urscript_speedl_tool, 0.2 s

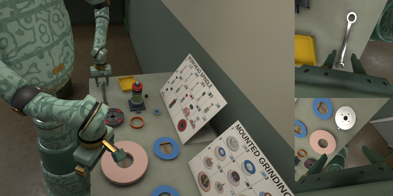R -109 532 297, 0 100 0, -39 0 -92, 110. L -226 740 936, 0 100 1, -97 0 -26, 47. Base. Camera 811, 4 67 75, 100 -6 0

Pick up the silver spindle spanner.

speedl(in_tool([0.000, 0.000, 0.000, 0.00, 0.00, 0.00]), a=5) # right
rq_move(0) # right
speedl(in_tool([0.058, -0.010, 0.111, 0.00, 0.00, -0.03]), a=5) # left
rq_move(180) # left
set_base([0.000, 0.000, 0.00])
